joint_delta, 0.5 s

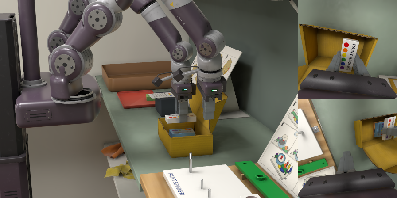R joints 24 38 -10 114 23 42 -40, 440 -292 167, 7 26 -96, 3 96 26, 0. L joints -34 33 28 80 -2 39 33, 425 -54 92, 0 2 -100, 4 100 2, 39. Torso joints 786. Base. Camera -5 -1613 584, 19 95 -26, 98 -21 -2

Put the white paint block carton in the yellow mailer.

R499499500501500500501505 L436594447387510567556490 B500500500
